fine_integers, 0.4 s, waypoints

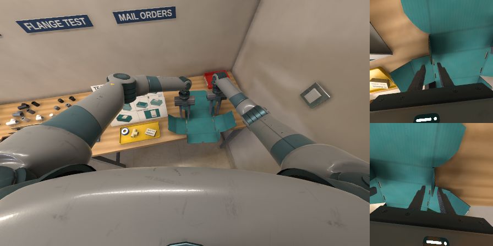R 613 -205 50, -34 -3 -94, 8 -100 0, 40. L 565 9 55, -31 -3 -95, 9 -100 0, 39. Base. Head 1 63. Camera 122 1 831, 45 1 -89, 2 -100 0
61344,-20469,5045,30741,1230,-5402,4008,56478,873,5496,30851,1382,-4913,3886,0,0,0,189,10952

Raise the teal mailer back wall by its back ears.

61357,-20601,4976,30752,1214,-5357,4008,59618,992,4794,30701,1404,-5708,3886,-1,-2,3,191,10949
